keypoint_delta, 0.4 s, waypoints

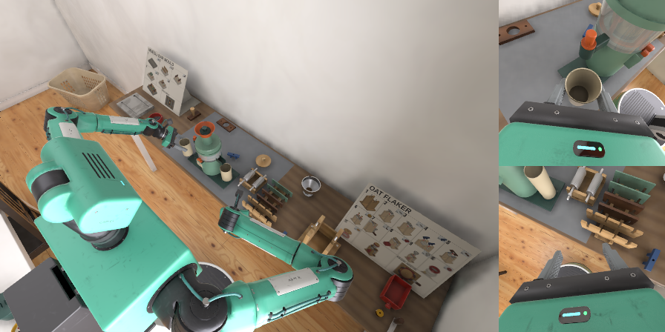R -64 1007 477, 7 84 54, 99 0 -12, 80. L -361 1049 896, 74 67 -1, 0 -1 -100, 56. Base. Camera 1158, -1 81 58, 100 1 0

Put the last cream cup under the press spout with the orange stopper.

R500500500500500500500500500 L545516500499501511499501492 B500500500
